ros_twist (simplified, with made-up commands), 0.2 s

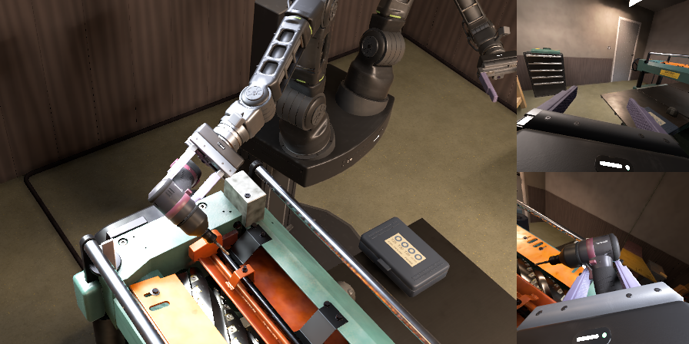R 170 -771 285, 3 -95 -32, -80 -21 55, 54. L 456 275 127, 76 -63 -14, -65 -75 -15, 110. Camera 858 -1438 1269, -43 58 -69, 76 64 7

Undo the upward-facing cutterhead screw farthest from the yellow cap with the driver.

right_twist: {linear: {x: 0.006, y: -0.011, z: 0.038}, angular: {x: -0.29, y: 0.34, z: 0.34}}
right_gripper: {position: 0.045}
left_twist: {linear: {x: 0.000, y: 0.002, z: 0.000}, angular: {x: 0.00, y: 0.00, z: 0.00}}
left_gripper: {position: 0.110}
